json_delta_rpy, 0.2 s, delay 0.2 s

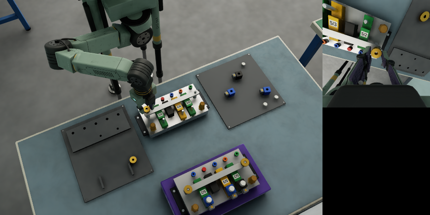R 576 -110 115, -1 -1 -100, 32 -95 0, 27. Base. Camera 1079 -246 1149, -41 17 -90, 41 91 -2

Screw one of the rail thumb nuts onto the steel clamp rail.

{"arm": {"position": {"x": 0.7, "y": -0.5, "z": -4.5}, "grip": 0.00}}
